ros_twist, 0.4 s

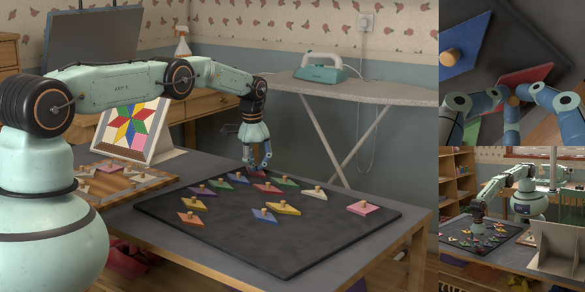R 721 13 814, 9 0 -100, 99 4 9, 8, tips 0 -11 146, 11 7 146, -10 6 146. Base. Camera -631 -1018 1413, 72 63 -30, 65 -76 -2

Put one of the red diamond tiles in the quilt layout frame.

twist: {linear: {x: -0.092, y: 0.093, z: 0.088}, angular: {x: 0.00, y: 0.03, z: 0.17}}
gripper: {position: 0.000}
thumb: {thumb_x: 0.000, thumb_y: 0.000, thumb_z: 0.000}
index: {index_x: 0.000, index_y: 0.000, index_z: 0.000}
middle: {middle_x: 0.000, middle_y: 0.000, middle_z: 0.000}
cmd_vel: {linear: {x: 0.000, y: 0.000}, angular: {z: 0.000}}
